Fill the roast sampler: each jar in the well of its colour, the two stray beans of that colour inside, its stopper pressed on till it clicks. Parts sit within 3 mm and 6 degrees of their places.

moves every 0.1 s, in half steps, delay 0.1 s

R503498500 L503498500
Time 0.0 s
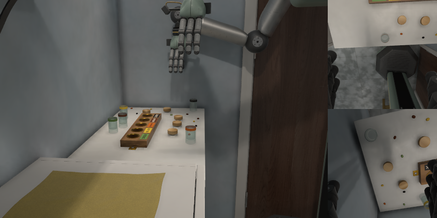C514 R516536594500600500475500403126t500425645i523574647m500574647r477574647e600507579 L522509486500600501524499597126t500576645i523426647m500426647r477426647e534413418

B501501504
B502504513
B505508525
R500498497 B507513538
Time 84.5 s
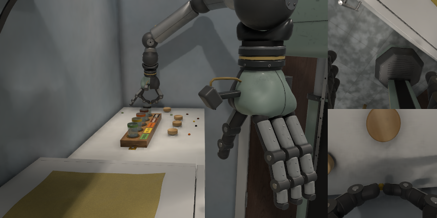C514 R480579602496598520400494506003t500487628i523591638m500508630r477592638e542464576 L532547352500600501458499591126t500576645i523426647m500426647r477426647e585451306

R496460405495484497500i500501499r500505496e514500504
R493472400495484497500i500500499
R490478397493484498500
R494484396493484498500
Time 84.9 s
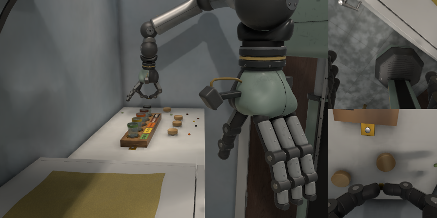C514 R479570583495599515400495494003t500488629i523592637m500508630r477594636e547462577 L532547352500600501458499591126t500576645i523426647m500426647r477426647e584451306

R496486395495484497500
R494490396495484497500
R494492396495484497500
R494494396495484497500
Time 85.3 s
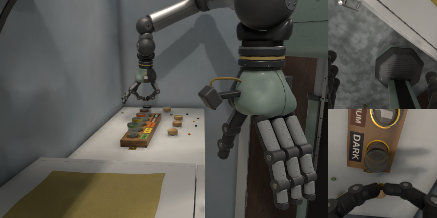C514 R477567560495599511402497482003t500488629i523592637m500508630r477594636e542463576 L532547352500600501458499591126t500576645i523426647m500426647r477426647e584451306

R493494395495482497500
R493496395493482495500
R496498398493484495500
R496498395495484497500
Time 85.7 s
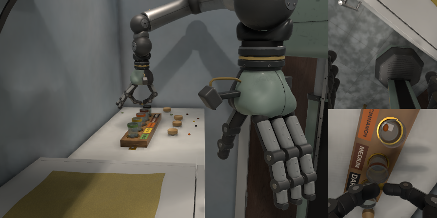C514 R475567537496600506405498470003t500488629i523592637m500508630r477594636e532466573 L532547352500600501458499591126t500576645i523426647m500426647r477426647e584451306

R494498399495484497500
R494500402495484497500
R495502412495486497500
R497512436496490498500
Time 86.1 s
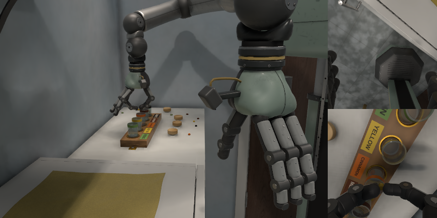C514 R474567515499600502409499459003t500488629i523592637m500508630r477594636e520471566 L532547352500600501458499591126t500576645i523426647m500426647r477426647e584451306

R499518466499494498500
R502512487
R503504497e495498497
Re496492498
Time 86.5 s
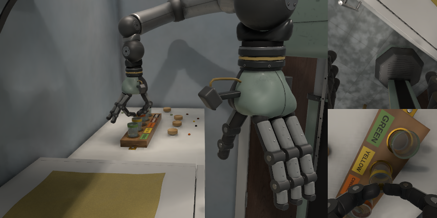C514 R473570506500600500411500454003t500488629i523592637m500508630r477594636e514474561 L532547352500600501458499591126t500576645i523426647m500426647r477426647e585451306

hold
hold
R503500500t500501499i500501500r500502498
R503502500i500501500m500499500r500501499
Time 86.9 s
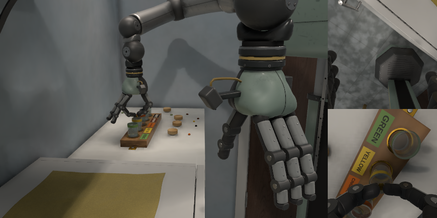C514 R473570506500600500411500454003t500488629i523592637m500508630r477594636e513473561 L532547352500600501458499591126t500576645i523426647m500426647r477426647e585451306

Rt500499500i500499500m500501500r500501500
Ri500499500
Rt500498500m500502500
R501496502t500496500i500505497m500505500r500505496
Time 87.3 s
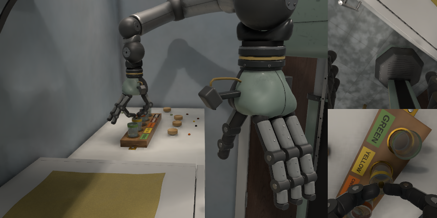C514 R473570506500600500411500454004t500487629i523592637m500509630r477593637e513473561 L532547352500600501458499591126t500576645i523426647m500426647r477426647e585451306

R498488513501494502500t500494500i500506497m500507500r500507495
R492478528501488502500t500496500i500506496r500507494
R485482559503480503500i500505496
R476492588504472505500i500503497r500503497
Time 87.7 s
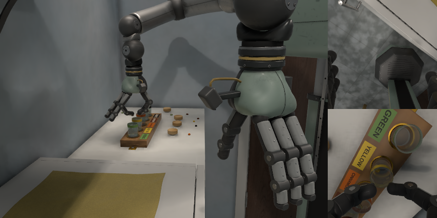C514 R472568509499600501414500450015t500482629i523599632m500515630r477599632e515472562 L532547352500600501458499591126t500576645i523426647m500426647r477426647e585451306

R470498603505466506500i500503498m500501500
R469498607504464507500
R470498609504464507500i500504496
R472500607504464507500
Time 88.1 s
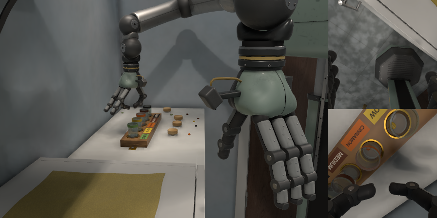C514 R465567530495600503428498431017t500482629i523599632m500516631r477599633e524469568 L532547352500600501458499591126t500576645i523426647m500426647r477426647e585451306

R472502607504464507500
R470504606502466509500
R470508606502464509500
R470510606502464509500
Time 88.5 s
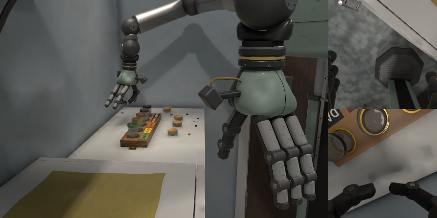C514 R458568553489599502448496415017t500482629i523602629m500517631r477599633e531467572 L532547352500600501458499591126t500576645i523426647m500426647r477426647e585451306

R470516603502464509500
R472522602502464509500
R472534593499466508500
R476546585499468508500
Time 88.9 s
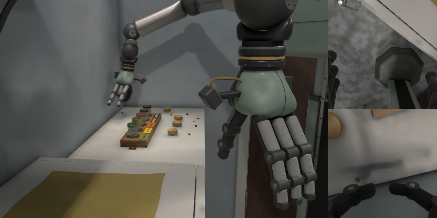C514 R451572576483599499473495404017t500482629i523602629m500517631r477599633e530468572 L532547352500600501458499591126t500576645i523426647m500426647r477426647e585451306

R485548556501474507500
R495540528502482506500
R501522510503490503500
hold
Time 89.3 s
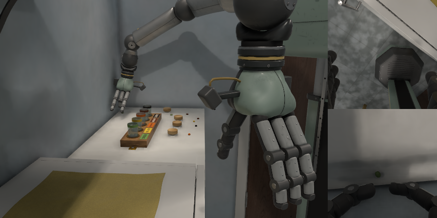C514 R447583589479598495493494400017t500482629i523602629m500517631r477599633e524473568 L532547352500600501458499591126t500576645i523426647m500426647r477426647e585451306

hold
hold
R502514499498496501500
R503528500498490501500
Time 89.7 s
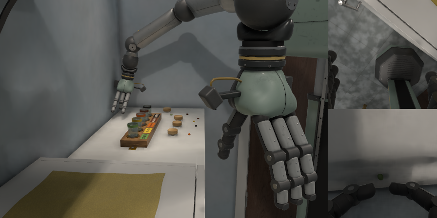C514 R447584589479598496494494400017t500482629i523602629m500517631r477599633e523473568 L532547352500600501458499591126t500576645i523426647m500426647r477426647e585451306

R506526500500492500500
R503514500
R502506499
R503502497
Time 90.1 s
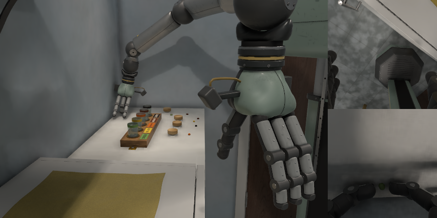C514 R447589590479598494499494400017t500482628i523602629m500517631r477599633e521476566 L532547352500600501458499591126t500576645i523426647m500426647r477426647e585451306

hold
Rt500501501m500498500
Rt500504501m500495500
hold
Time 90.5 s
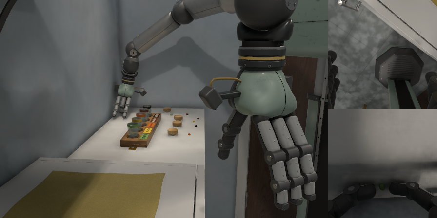C514 R447589590479598494499494400016t500482628i523602629m500516631r477599633e521476566 L532547352500600501458499591126t500576645i523426647m500426647r477426647e584451306

Rt500504501m500495500
Rt500503501
Rt500503501
Rt500499500i500499501m500497499r500503497
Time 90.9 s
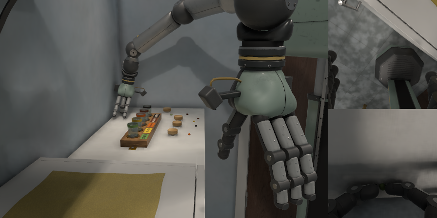C514 R447589590479598494499494400006t500487628i523602629m500511631r477599633e521476566 L532547352500600501458499591126t500576645i523426647m500426647r477426647e584451306

Rt500501499i500496504m500495497r500500499
Ri500494505m500496498r500498502
Rt500502500i500494505m500496498r500497502
Ri500494505r500497502
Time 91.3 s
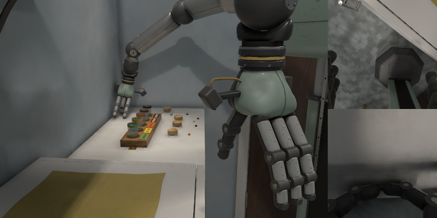C514 R447589590479598494499494400003t500487627i523599632m500508630r477596635e521476566 L532547352500600501458499591126t500576645i523426647m500426647r477426647e585451306

Ri500494505r500497502
Ri500494505r500494504
Ri500494505r500494504
Rr500495503
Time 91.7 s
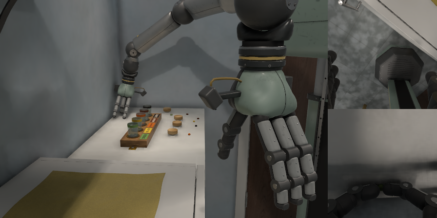C514 R447589589479598494499493400003t500487628i523597634m500508630r477592638e521476566 L532547352500600501458499591126t500576645i523426647m500426647r477426647e585451306

hold
R503496500m500497499r500498501
R503490500i500496503
R503482500i500498502
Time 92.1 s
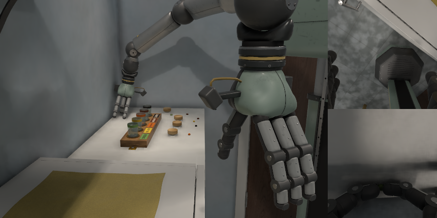C514 R447589589479598493499493400003t500487628i523596635m500508630r477587641e521476566 L532547352500600501458499591126t500576645i523426647m500426647r477426647e584451306

R502476499r500502499
R502466496i500501499m500498499r500503498
R505456490502498499500r500503498
R511442467502496496500i500503497r500503498
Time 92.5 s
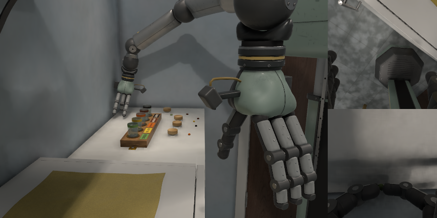C514 R447584589479598494499494400003t500487628i523593637m500508630r477588640e523474567 L532547352500600501458499591126t500576645i523426647m500426647r477426647e585451306

R515432441500496494500
R521438421500496494500r500502498
R523450405502494493500i500505496r500502499
R525464395502494493500r500502499e517498507 Le497502500
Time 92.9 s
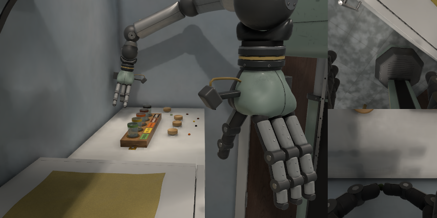C514 R451570575483598495502495400003t500487628i523591638m500508630r477591638e531466572 L532547352500600501458499591126t500576645i523426647m500426647r477426647e585451306

R525472395500496494500
R524478394500496494500
R530484397502494493500
R527486394502494493500
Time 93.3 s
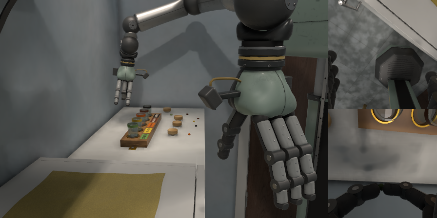C514 R455565556487599496505496400003t500487628i523593637m500508630r477593637e533467573 L532547352500600501458499591126t500576645i523426647m500426647r477426647e585451306

R527490394502496493500
R526492393500496494500
R526492393500494494500
R527494394502494493500
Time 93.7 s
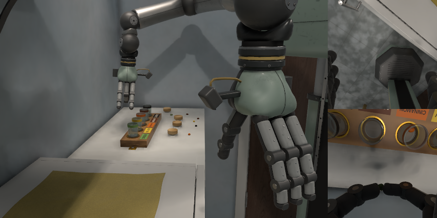C514 R461563532491600497509498400003t500487628i523593637m500508630r477592637e527468570 L532547352500600501458499591126t500576645i523426647m500426647r477426647e584451306

R527498394502496493500
R527498394502496493500
R527502391503494495500
R525510398502494496500e436516445
